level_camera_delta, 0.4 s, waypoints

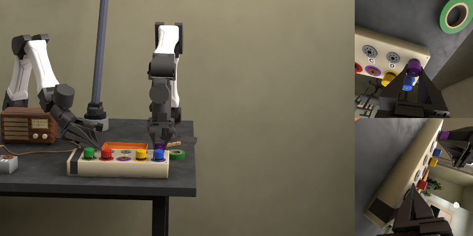R -231 558 1763, 63 41 -66, 57 -82 3, 0. L -42 545 1750, -1 99 -16, 100 2 8, 30. Camera 618, 1 25 97, 100 -2 0

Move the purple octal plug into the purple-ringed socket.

R500500500 L500501502494500497495
